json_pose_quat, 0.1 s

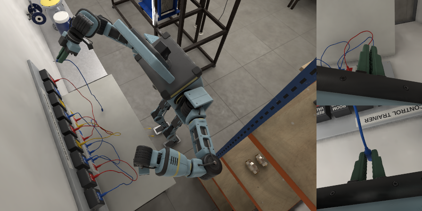R 539 -207 1427, 78 0 -62, 0 100 0, 12. L 427 382 1140, 6 -3 -100, 42 91 0, 3. Base. Camera 452 580 2128, -24 -41 -88, -86 51 -1
{"right": {"position": [0.539, -0.207, 1.427], "rotation": [0.436, -0.002, 0.900, 0.001], "gripper": 0.012}, "left": {"position": [0.427, 0.382, 1.140], "rotation": [0.032, 0.214, 0.976, -0.009], "gripper": 0.003}, "base": [0.000, 0.000, 0.000]}

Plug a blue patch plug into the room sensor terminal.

{"right": {"position": [0.539, -0.207, 1.422], "rotation": [0.436, -0.003, 0.900, -0.003], "gripper": 0.000}, "left": {"position": [0.427, 0.381, 1.140], "gripper": 0.007}}
